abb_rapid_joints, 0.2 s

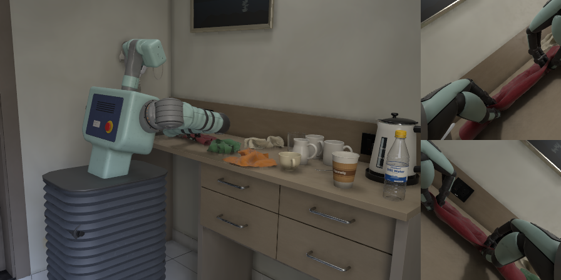R joints 93 18 -84 102 45 -121 151, 547 104 860, 59 12 -80, 81 -6 59, 1, tips 14 34 102, 18 46 104, 3 48 104. L joints 41 80 -43 128 10 -49 106, 563 235 859, 55 -24 -80, -81 8 -58, 0, tips 12 -33 105, 18 -42 106, 3 -46 104. Torso joints 146. Base. Camera -797 -1386 1259, 68 70 -20, 72 -70 2
T_ROB_R: MoveAbsJ [92.5,18.0,-84.1,101.9,44.6,-120.7,150.6], vmax, fine, tool0;
T_ROB_R: g_MoveTo 0.7;
T_ROB_R: Set_thumb [13.8,33.5,102.4];
T_ROB_R: Set_index [17.7,46.0,103.8];
T_ROB_R: Set_middle [3.5,47.6,104.1];
T_ROB_L: MoveAbsJ [41.1,79.7,-42.7,128.0,9.9,-49.0,106.0], vmax, fine, tool0;
T_ROB_L: g_MoveTo 0.0;
T_ROB_L: Set_thumb [11.5,-32.6,105.0];
T_ROB_L: Set_index [17.9,-42.3,105.6];
T_ROB_L: Set_middle [3.3,-46.3,104.5];
Set_torso [145.8];
Set_base [0.0,0.0,0.0];

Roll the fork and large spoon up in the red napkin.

T_ROB_R: MoveAbsJ [92.8,18.7,-84.5,104.5,45.5,-121.2,151.2], vmax, fine, tool0;
T_ROB_R: g_MoveTo 0.0;
T_ROB_R: Set_thumb [13.8,39.5,100.5];
T_ROB_R: Set_index [17.2,41.6,102.3];
T_ROB_R: Set_middle [3.5,45.2,103.9];
T_ROB_L: MoveAbsJ [39.3,80.9,-41.8,131.6,11.3,-53.3,108.1], vmax, fine, tool0;
T_ROB_L: Set_thumb [13.8,-44.7,101.1];
T_ROB_L: Set_index [17.0,-34.7,102.6];
T_ROB_L: Set_middle [3.8,-44.5,103.7];
Set_base [-0.1,0.0,0.0];
